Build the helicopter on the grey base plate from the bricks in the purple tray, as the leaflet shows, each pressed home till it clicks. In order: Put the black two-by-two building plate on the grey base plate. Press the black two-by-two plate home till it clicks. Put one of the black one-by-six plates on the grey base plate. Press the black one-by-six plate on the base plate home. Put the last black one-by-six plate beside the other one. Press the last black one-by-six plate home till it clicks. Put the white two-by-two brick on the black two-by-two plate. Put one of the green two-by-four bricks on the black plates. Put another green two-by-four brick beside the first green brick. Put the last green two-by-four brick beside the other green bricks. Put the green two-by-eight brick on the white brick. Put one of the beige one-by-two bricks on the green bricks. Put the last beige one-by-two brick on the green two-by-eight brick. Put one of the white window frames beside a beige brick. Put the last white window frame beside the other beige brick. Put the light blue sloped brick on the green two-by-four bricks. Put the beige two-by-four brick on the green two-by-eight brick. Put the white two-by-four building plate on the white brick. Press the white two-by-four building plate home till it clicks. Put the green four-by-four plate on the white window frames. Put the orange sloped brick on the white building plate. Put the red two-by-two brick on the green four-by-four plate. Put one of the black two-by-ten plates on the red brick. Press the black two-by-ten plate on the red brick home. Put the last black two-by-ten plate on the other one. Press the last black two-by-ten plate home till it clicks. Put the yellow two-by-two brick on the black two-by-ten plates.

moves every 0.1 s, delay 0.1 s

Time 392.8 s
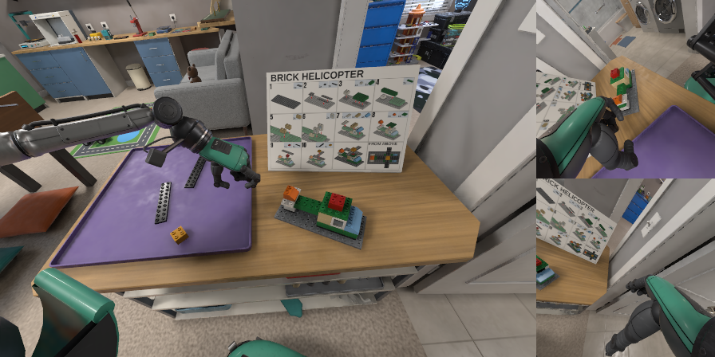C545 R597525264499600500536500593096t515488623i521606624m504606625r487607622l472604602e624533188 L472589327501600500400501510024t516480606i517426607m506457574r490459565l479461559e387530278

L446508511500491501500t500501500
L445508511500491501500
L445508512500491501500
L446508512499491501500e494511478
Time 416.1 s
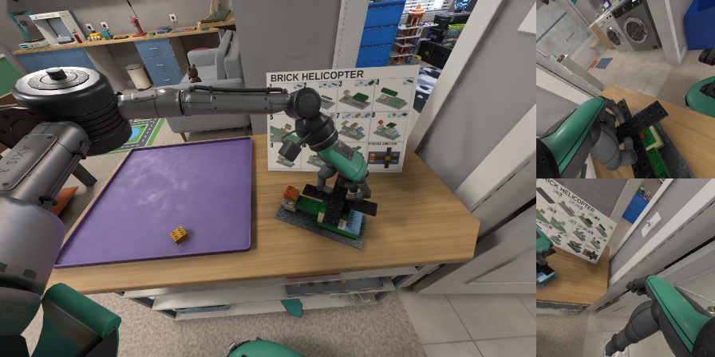C545 R597525264499600500536500593096t515488623i521606624m504606625r487607622l472604602e623533188 L534588316501600501411500545016t517475607i518433608m507455563r490458556l478459551e433526309

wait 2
L499501500
L499501499
L498501499
L498501498
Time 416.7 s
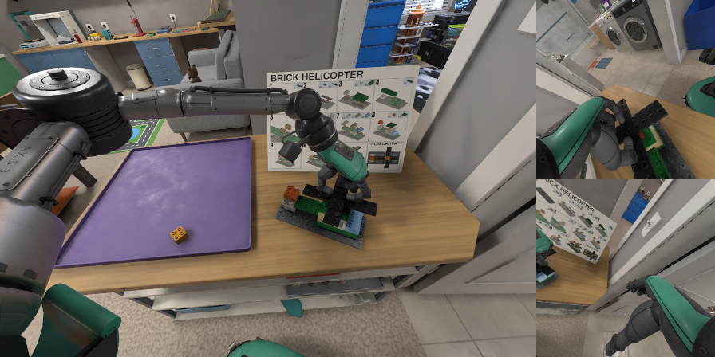C545 R597525264499600500536500593096t515488623i521606624m504606625r487607622l472604602e623533188 L534588316501600501411500545016t517475607i518433608m507455563r490458556l478459551e434527309

hold
hold
hold
Lt500495498i501506498
L499500500t500499500i500501500
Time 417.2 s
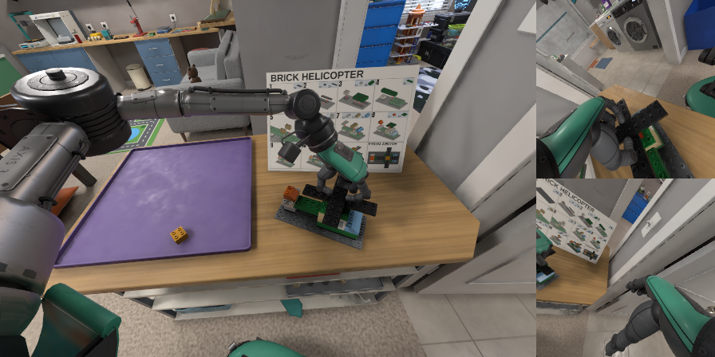C545 R597525264499600500536500593096t515488623i521606624m504606625r487607622l472604602e623533188 L534588315501600501411500545016t517475607i518433608m507455563r490458556l478459551e433527309

Lt500501500i500499500
Lt500502500i500498500
Lt500503500i500498500
L500499499
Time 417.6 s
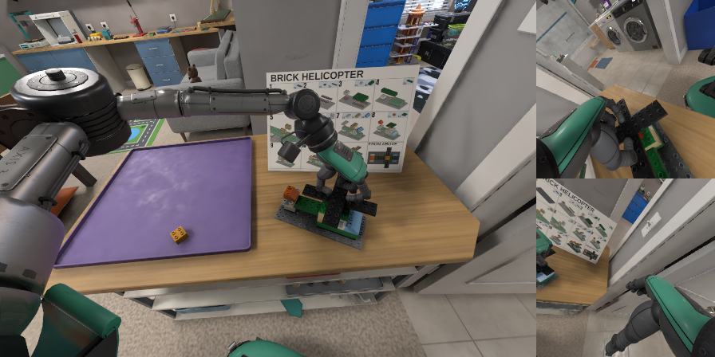C545 R597525264499600500536500593096t515488623i521606624m504606625r487607622l472604602e623533188 L534588315501600501411500545018t517476607i518431608m507455563r490458556l478459551e433527309

hold
Lt499503500i499497500
L500497500t499502500
L500494500t501496500i500503500m500501512r500502510l501502508
L501492501t501489500i501510500
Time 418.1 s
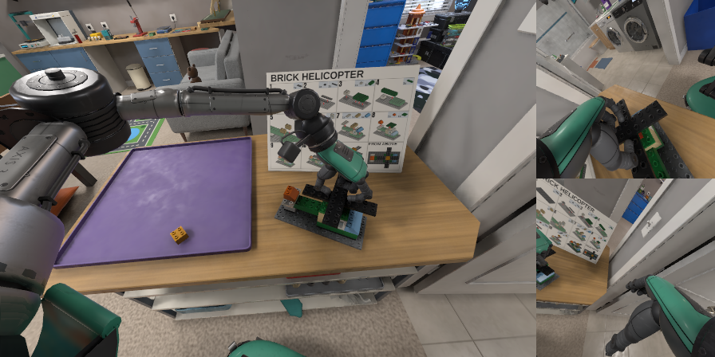C545 R597525264499600500536500593096t515488623i521606624m504606625r487607622l472604602e623533188 L534588315501600501411500545023t516480607i517428608m507455563r490458556l478459551e433527309

L501493501t501488499i501512500
L500495501t501490499i501505500
Li501504500l500500501
Lt500498500i500501500
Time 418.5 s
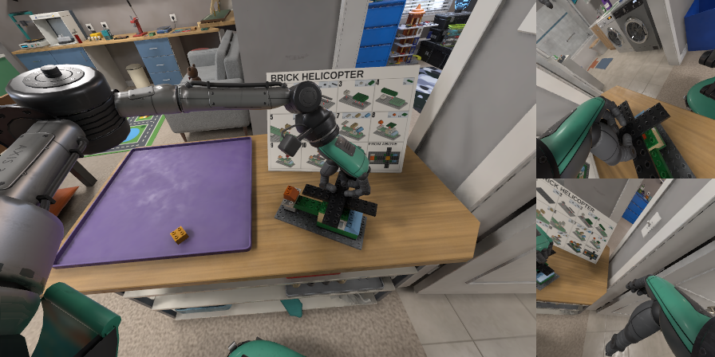C545 R597525264499600500536500593096t515488623i521606624m504606625r487607622l472604602e623533188 L534585315501600501411500545005t517468606i518439608m507457574r490460566l479461559e433526308

L500501500t499506499i500505498m500500499r500500499l500500499
L500502500t500504500i500502500m499500500r501500500l501500500
L500504500t500499500i500501500l501500500
L500504500t501495499i501503499m500500499r500500499l500500499
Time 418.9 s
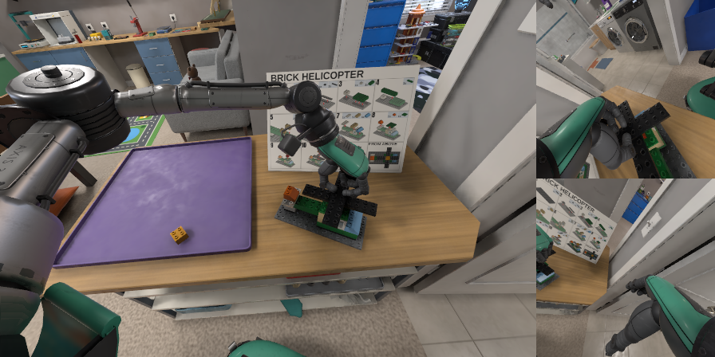C545 R597525264499600500536500593096t515488623i521606624m504606625r487607622l472604602e623533188 L534585315501600501411500545005t517469606i518442607m506457574r490460566l479461559e433526308

L500504499t500499500i500499500m501500500r499500500l500500501
L500505499t501500500i500501500
L499506499t500497499i500503499m500500499r500499499l500500499
L499508500t501494498i501505498m499500497r500500497l500500497
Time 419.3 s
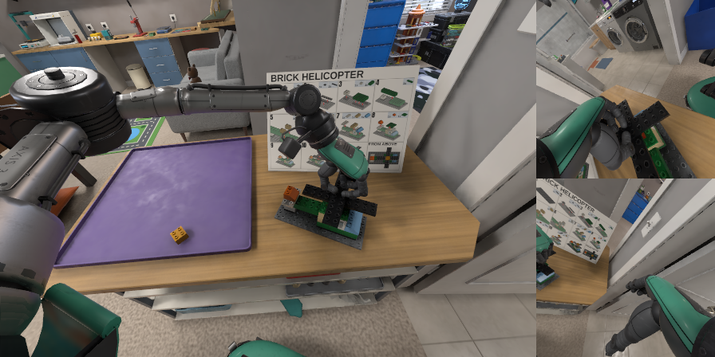C545 R597525264499600500536500593096t515488623i521606624m504606625r487607622l472604602e624533188 L534587316501600501410500545001t518466605i519443607m507457574r490460566l479461560e433527309

L499509500t501494498i501505498l501500497e503501501
L499509499t500497500i500503499m500500497r500500497l501499497e503501501
L498509500t500500501i500500501m500500497r500500497e500500500
L497510500t500502503i499498503m500500497l500500498e499503500
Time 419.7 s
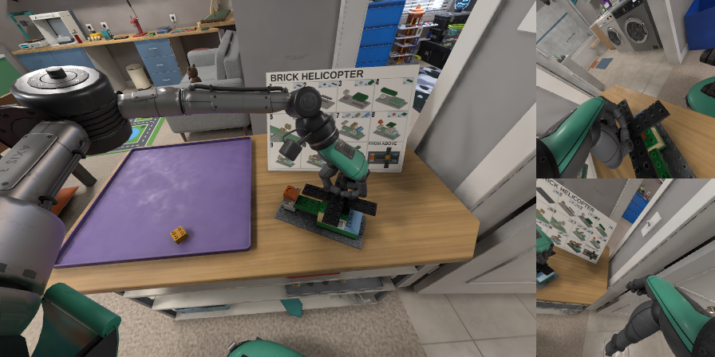C545 R597525264499600500536500593096t515488623i521606624m504606625r487607622l472604602e623533188 L535588316501600501411500545000t518460602i520447604m506457571r490460563l479461556e434526309

L497511500t500503503i499497503m500500497r500500497l500500498
Lt500504503r500499498l500499498
Lt500505503i499496503r500498499l500499500
Lt500505504i499496504m500500502r500499501l500500501
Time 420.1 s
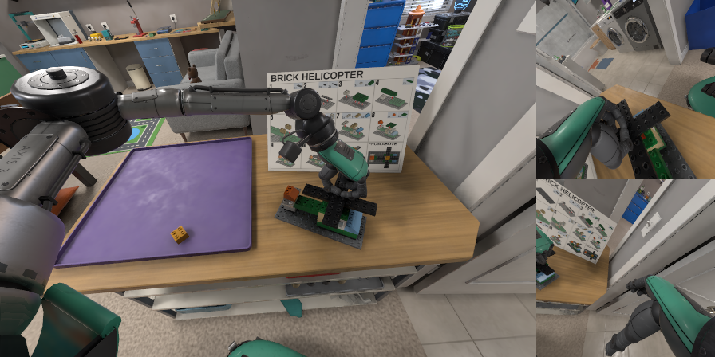C545 R597525264499600500536500593096t515488623i521606624m504606625r487607622l472604602e624533188 L535588316502600501410501545000t518460602i520446603m506457567r490459559l479459554e434526309

L498511500m500500503r500500502l500501502
Lm500500503r500501503l500501502
L498508500m500500502l501501502
L498506500t500506504m500500502r500500502l501500502
L498503500i499496504
L498500500r500500501l500500501
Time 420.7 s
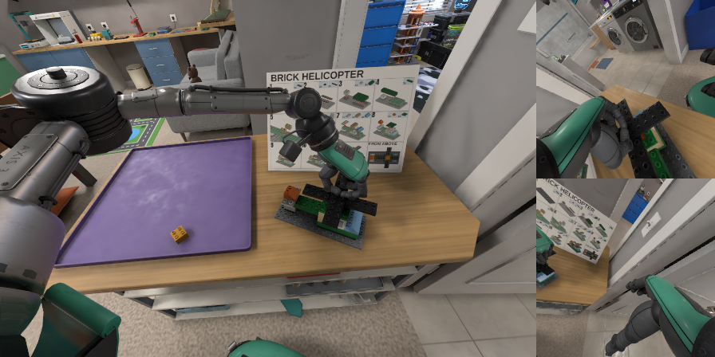C545 R597525264499600500536500593096t515488623i521606624m504606625r487607622l472604602e624533188 L535588316501600501410500545000t518460602i519446604m506457570r490460563l479461557e434526309

L498498500i499495503m500500502r500500501l500500501
L499496500t500504502i499495502m500500502r500500502l500500502
L500489500i499495501m500500502
L500483500t500502501m500500502r500500502
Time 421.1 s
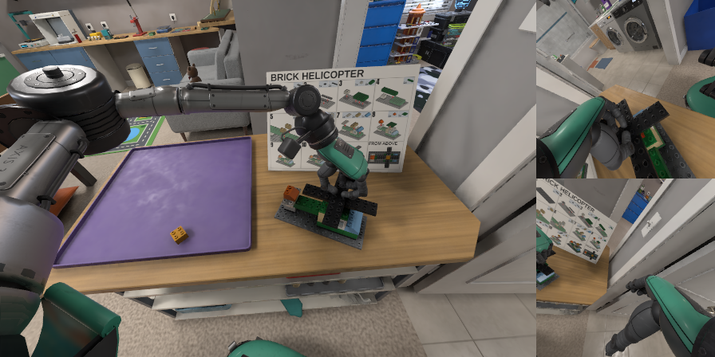C545 R597525264499600500536500593096t515488623i521606624m504606625r487607622l472604602e624533188 L534587315500600501411500545001t518465606i518442607m506457573r490459564l479461558e433526308

L500481500
L500483500e501490499
L500489500
hold
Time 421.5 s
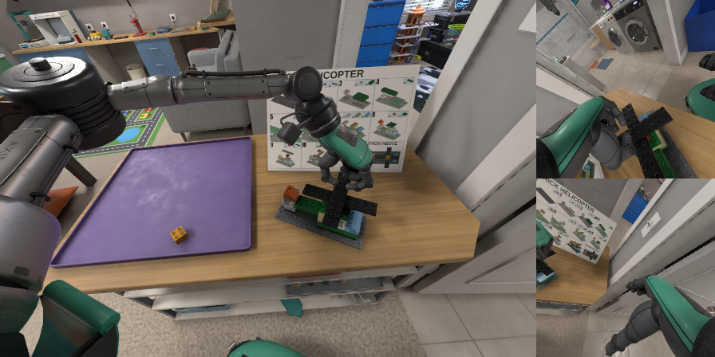C545 R597525264499600500536500593096t515488623i521606624m504606625r487607622l472604602e624533188 L534578315501600501411500545004t518467606i518439607m507457574r490460566l479460559e433522308

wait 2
Lt500501501i500498502
Lt500508509i498490511
Lt500523517i496474518
Lt500536516i497465514
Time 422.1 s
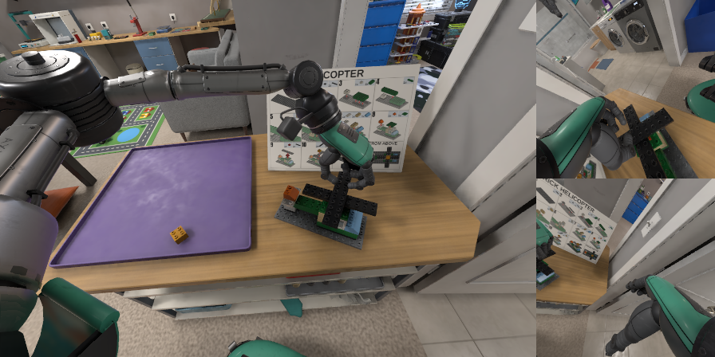C545 R597525264499600500536500593096t515488623i521606624m504606625r487607622l472604602e624533188 L534578315501600501411500545012t518472612i517432615m507457574r490459566l479460559e433522308

Lt499533508i500470505
Lt498522501i501484499
Lt498511498i501492498
hold
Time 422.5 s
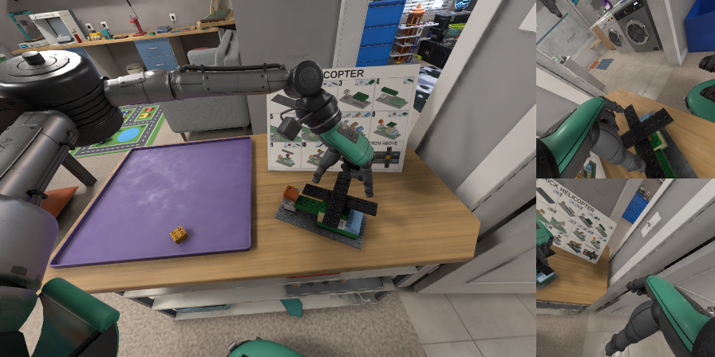C545 R597525264499600500536500593096t515488623i521606624m504606625r487607622l472604602e624533188 L534578315501600501411500545067t516509624i515397625m507457574r490459566l479460559e433522308

Lt499502499
L500499500t499494501i500503501
L498494499500501500500t500488501i500509501
L494489499t500484501i500511501
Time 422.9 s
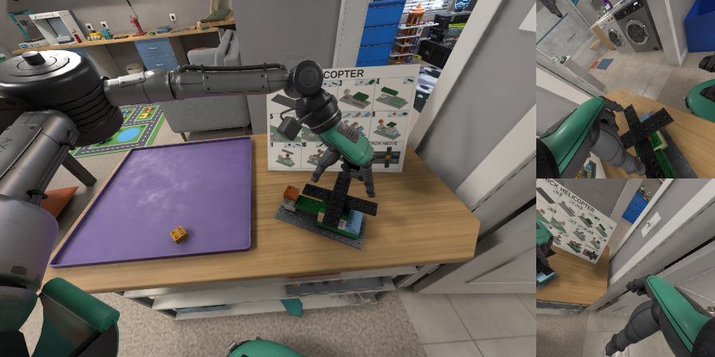C545 R597525264499600500536500593096t515488623i521606624m504606625r487607622l472604602e624533188 L534578315500600501411500545067t515509624i515396624m507457574r490459566l479460559e433522308

L484492499500502500500t500487500i500512500
L475499498t500488500i500512500
L467505497499503500500t500487500i500514500
L462507497499504500500t500492500i500513500e470504490
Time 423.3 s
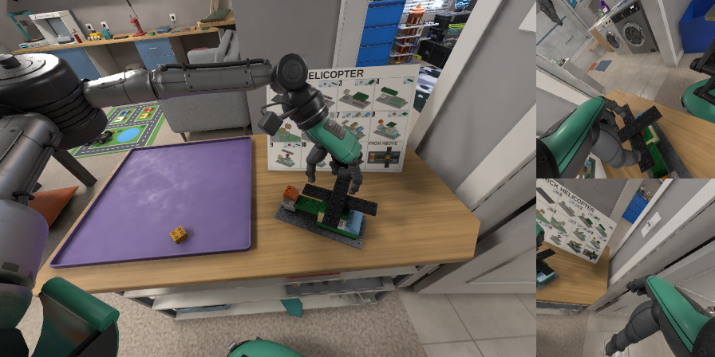C545 R597525264499600500536500593096t515488623i521606624m504606625r487607622l472604602e623533188 L526576315501600501412500547042t515491624i515413625m507457574r490459566l479460559e427522306

L457509497500505501500t500495500i500506500
L453510496500505501500t500501500i500501500
L449512496499505500500t500495500i500505500m500500499r500500499
L448512496499505500500t499500500i500502500m500499500r500501500
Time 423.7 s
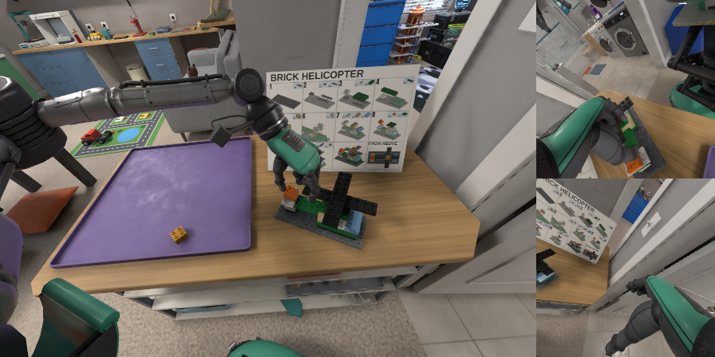C545 R597525264499600500536500593096t515488623i521606624m504606625r487607622l472604602e623533188 L507580313501600501415500553031t515485624i515421625m507457574r490459566l479460559e412525301

L447512496499505501500t500496500i500504500
L447512496500506501500t500501500i500499500e467506472
L447512496500506501500
L447512496499505501500t500501500r500499500
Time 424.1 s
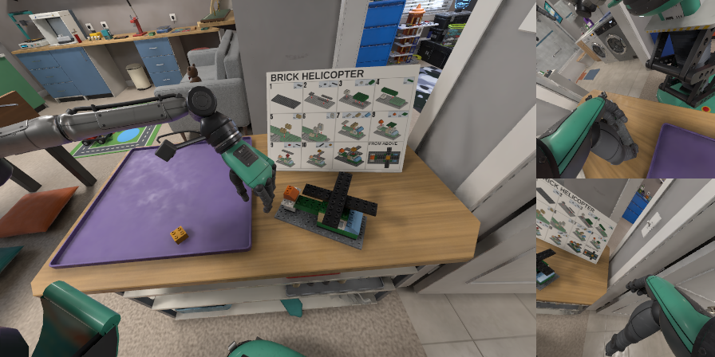C545 R597525264499600500536500593096t515488623i521606624m504606625r487607622l472604602e624533188 L484586312501600501420500560028t515483624i515424625m506456574r490460566l479460559e396530289

L447513496499505501500
L447512496499506501500
L447512497500506501500
L447512497500505501500
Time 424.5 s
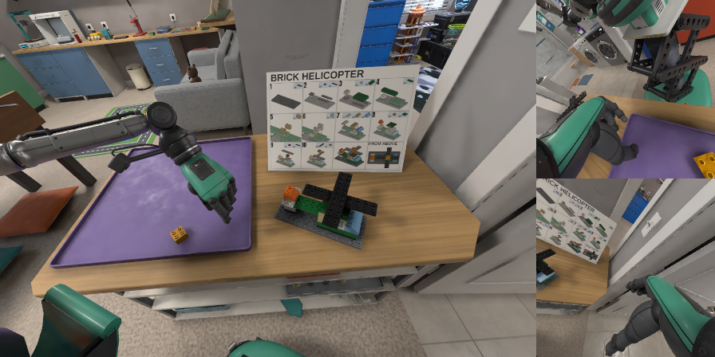C545 R597525264499600500536500593096t515488623i521606624m504606625r487607622l472604602e624533188 L461591310501600500425500566029t515483624i515423625m506456574r490460566l479460559e385533275

L449512497499505501500
L452512497499505501500
L460512498500504501500
L469512498500503501500
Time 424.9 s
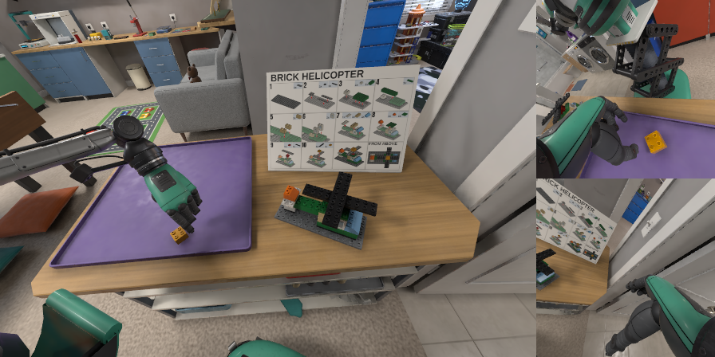C545 R597525264499600500536500593096t515488623i521606624m504606625r487607622l472604602e624533188 L440596308500600500429500571029t515483624i515423625m506456574r490460566l479460559e379534263

L481512499500502501500e499503494
L491512499e501503499
L497507500e501502501
Le501500501
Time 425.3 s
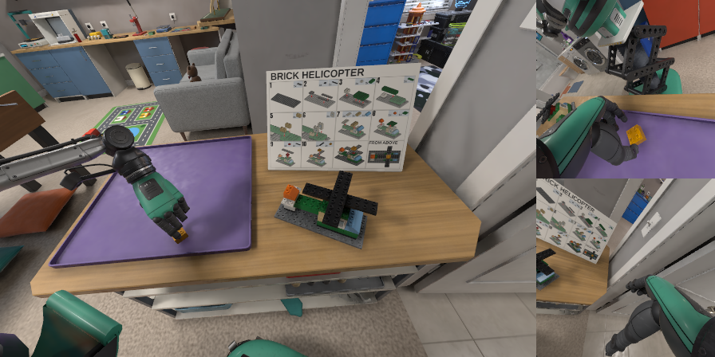C545 R597524264499600500536500593096t515488623i521606624m504606625r487607622l472604602e624533188 L433601307500600500431500572029t515483624i515423625m506456574r490460566l479460559e377535259

hold
hold
hold
hold
L500504501
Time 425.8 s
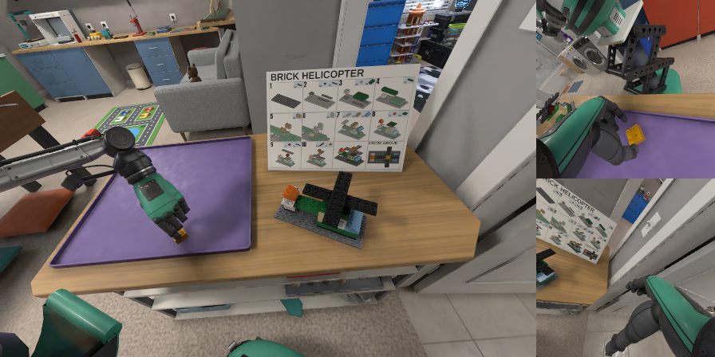C545 R597525264499600500536500593096t515488623i521606624m504606625r487607622l472604602e624533188 L433601308500600500431499572029t515483624i515423625m506456574r490460566l479460559e378535259

L500508501
L501511501
L501512500500501499500
L500510500
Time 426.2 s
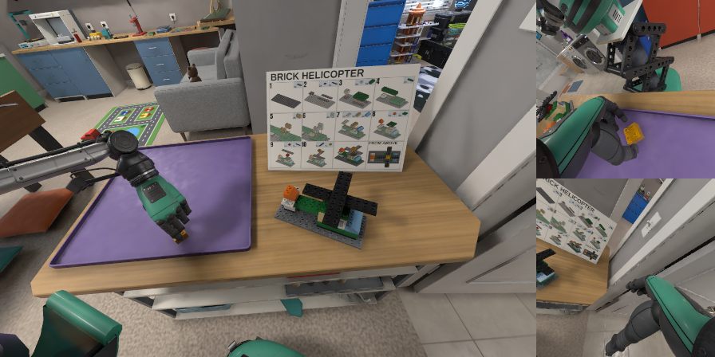C545 R597525264499600500536500593096t515488623i521606624m504606625r487607622l472604602e624533188 L433605308500600500431500573029t515483624i515423625m506456574r490460566l479460559e378535261

L500507500500500500500
hold
hold
Lt500497500i500502500
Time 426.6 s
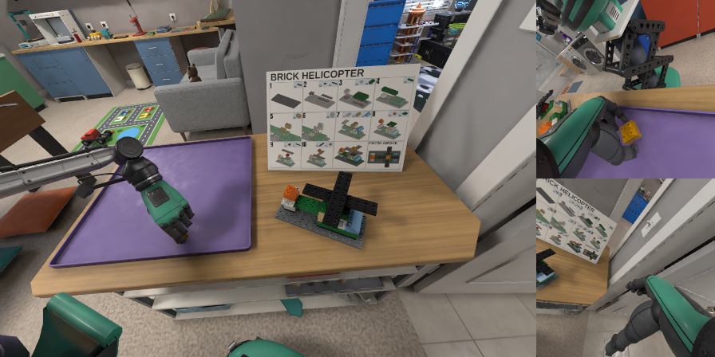C545 R597525264499600500536500593096t515488623i521606624m504606625r487607622l472604602e624533188 L434607308500600500432500573029t515483624i515423625m506456574r490460566l479460559e378535261

Lt500495500i500504500
Lt500495500i500504500
Lt500495500i500504500
Lt500496500i500504500
Lt500496500i500504500
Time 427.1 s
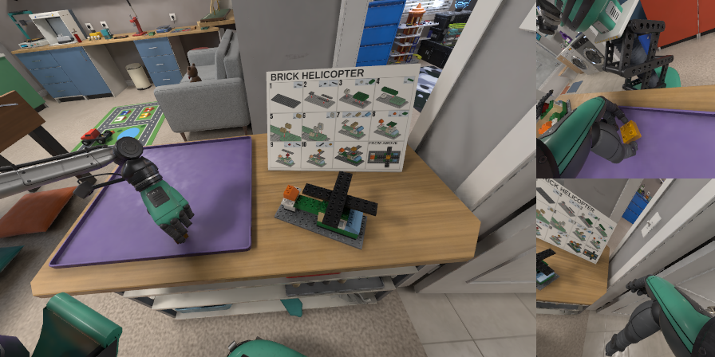C545 R597525264499600500536500593096t515488623i521606624m504606625r487607622l472604602e624533188 L434607308500600500432500573022t515478624i515427625m507456574r490460566l479460559e378535261

Lt500496500i500504500
Lt500496500i500504500
Lt500499500i500501500
Lt501486496i502514496m500501498r500500498l500500499
Lt503472490i504527490m500500497r500500497l500500497
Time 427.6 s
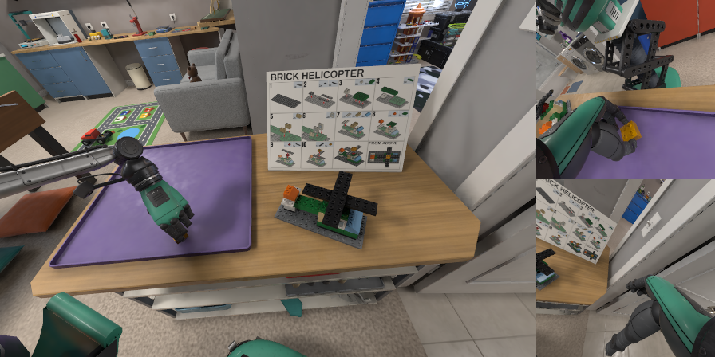C545 R597525264499600500536500593096t515488623i521606624m504606625r487607622l472604602e624533188 L433607308500600500432500573017t515475625i515431625m507456574r490460566l479460559e378535261

Lt504463484i506535484m500500497
Lt504465485i505534485m500500497r500500497
Lt504465485i506535484m500500497r500500497l501499498
L500500500m500500497l501499498
